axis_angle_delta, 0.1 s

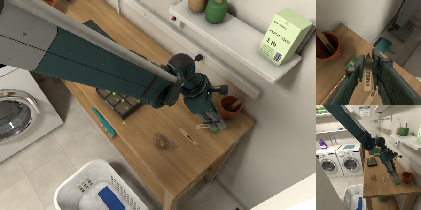R 780 613 132, 52 -7 -85, -13 -99 0, 17. Camera 591 160 896, -4 56 -83, 100 8 0

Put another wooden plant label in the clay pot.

position: 2.1 3.6 2.5; rotation: -0.03 -0.88 0.47 14.8; gripper: 1.1
